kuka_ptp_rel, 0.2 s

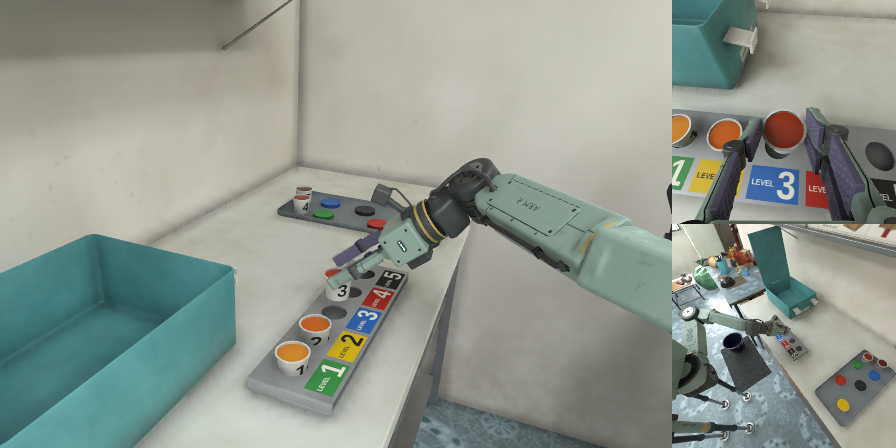R joints -102 100 84 138 126 66 -73, 666 243 98, 69 31 -65, 41 -91 0, 47. Torso joints 589. Base. Camera 240 787 459, 59 -72 -38, -76 -65 5

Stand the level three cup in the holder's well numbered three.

PTP_REL {A1 -0.94, A2 -1.30, A3 1.77, A4 0.04, A5 1.95, A6 -0.90, A7 0.30}
GRIP(45.0)
